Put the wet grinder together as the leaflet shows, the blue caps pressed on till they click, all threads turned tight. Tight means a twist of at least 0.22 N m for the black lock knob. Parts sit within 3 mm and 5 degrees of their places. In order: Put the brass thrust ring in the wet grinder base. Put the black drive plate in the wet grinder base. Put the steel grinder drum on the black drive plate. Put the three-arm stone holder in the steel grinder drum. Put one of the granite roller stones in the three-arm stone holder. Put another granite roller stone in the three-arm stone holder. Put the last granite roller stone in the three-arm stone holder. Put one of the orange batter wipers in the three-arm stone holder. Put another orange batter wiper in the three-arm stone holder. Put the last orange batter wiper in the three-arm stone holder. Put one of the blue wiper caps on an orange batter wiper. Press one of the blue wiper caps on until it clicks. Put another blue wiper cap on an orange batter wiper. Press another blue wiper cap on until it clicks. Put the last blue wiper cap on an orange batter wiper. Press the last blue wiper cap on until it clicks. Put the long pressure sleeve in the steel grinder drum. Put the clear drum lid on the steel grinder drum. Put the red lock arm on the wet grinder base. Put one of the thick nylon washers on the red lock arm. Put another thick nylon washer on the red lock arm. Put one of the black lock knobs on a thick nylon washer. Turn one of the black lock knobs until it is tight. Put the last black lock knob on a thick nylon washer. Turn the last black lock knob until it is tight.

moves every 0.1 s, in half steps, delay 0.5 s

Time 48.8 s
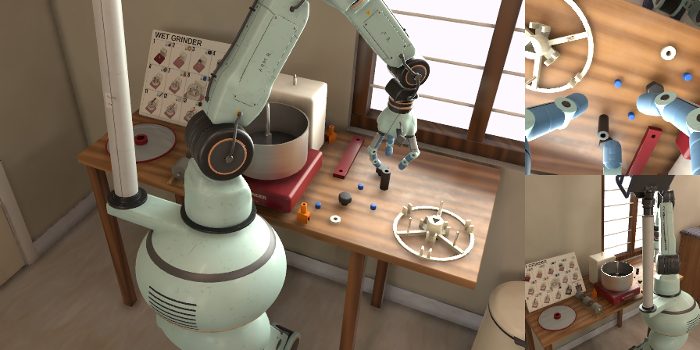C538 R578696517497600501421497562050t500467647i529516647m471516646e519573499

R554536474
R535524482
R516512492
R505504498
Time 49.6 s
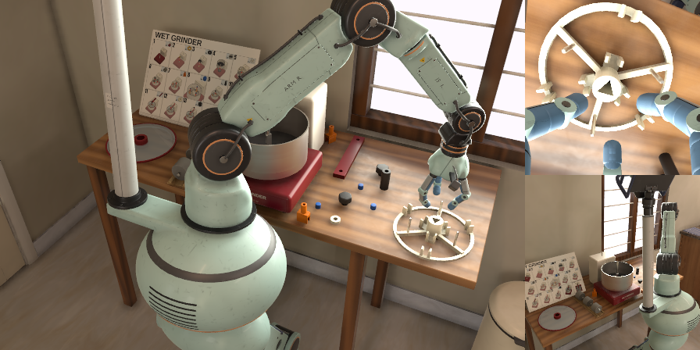C538 R607716502497600501421497562050t500467647i529516647m471516646e545593495

R498546504
R500536500
R498532499
R500528500
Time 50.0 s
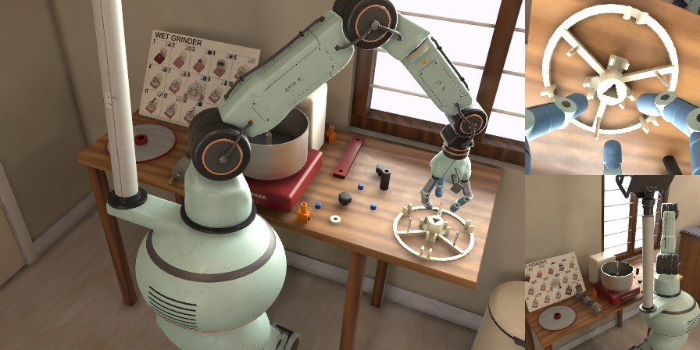C538 R608717502499600501421498562050t500467647i529516647m471516646e545594495

R500526500
R500524500
R500514500
R500504500
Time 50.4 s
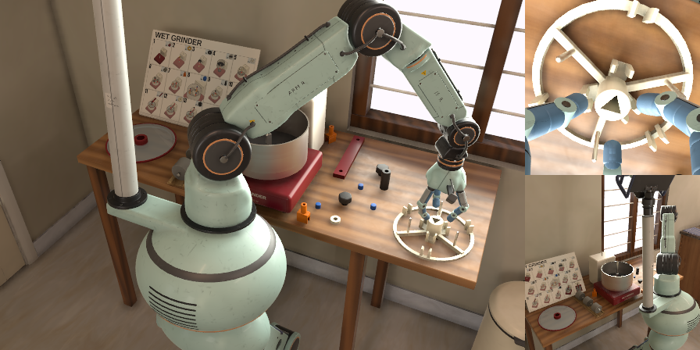C538 R607727502500600499421501562050t500467647i529516647m471516646e548598496

hold
Rt500512500i490494500m510494500
Rt500509498i490494497m510494497
Rt500503500i497498500m503498500
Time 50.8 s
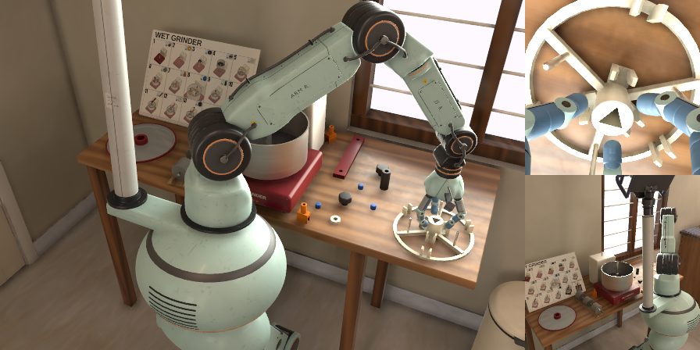C538 R607732502500600499421501562050t500467647i529516647m471516646e551602497

Rt500499500m503498500
Rt500513496i485491494m514493495
Rt500526488i470482482m529484482
Rt500528486i467481478m531483479
Rt500522489i472484483m526485484
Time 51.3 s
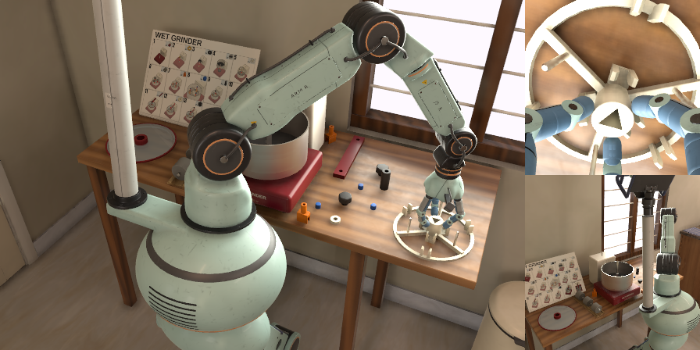C538 R607732502501600499421501562036t500474647i523513646m478513646e551603497

Rt500521490i473484484m524486485
Rt500520490i474484484
Rm523486486
Rt500520491i474484485m523487486
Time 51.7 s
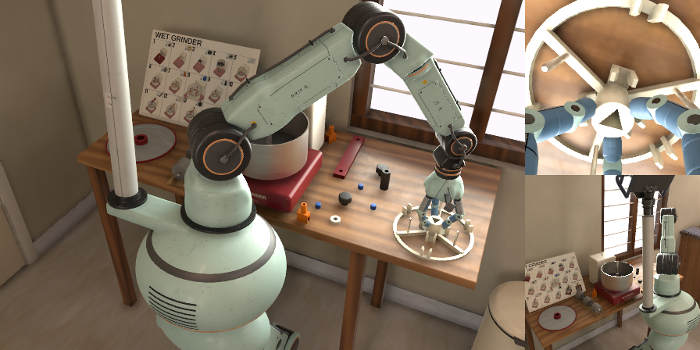C538 R607733502501600499421501562032t500476646i521513646m480511646e551603497

Ri475484485
R500490500
R500472500
R497448501
R494420504
R480406511
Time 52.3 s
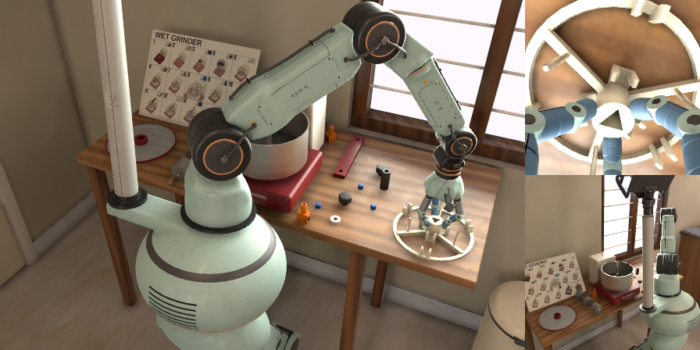C538 R607733502501600499421501562031t500476646i521513646m481511645e551603497

R459410520t500522489i472483482m525486484
R442420530t500524487i469481479m528484481
R433428537500500500500t500527485i466480476m531482478
R428434540
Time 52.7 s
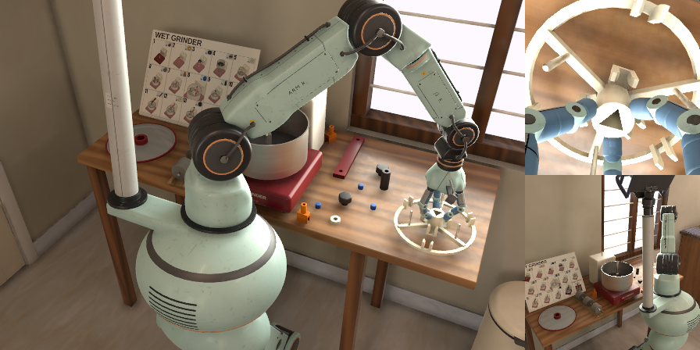C538 R607724502501600499421501562031t500476646i521513646m481511645e548598497

R426434539i466479475m532482477
R428436540t500527485
R425436541
R425436541
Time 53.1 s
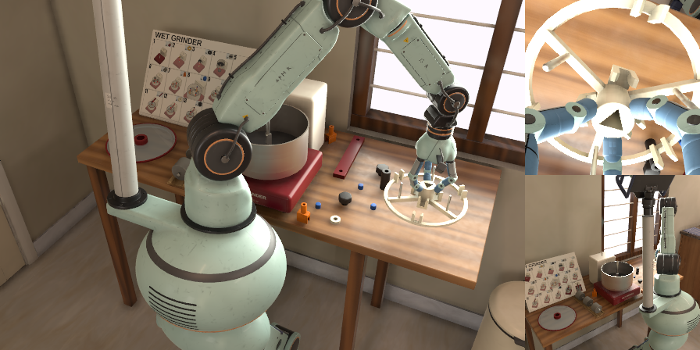C538 R597705508501600499422502562031t500476646i521513646m481511645e536584497

R427436542
R427436542
R427436542
R425436541
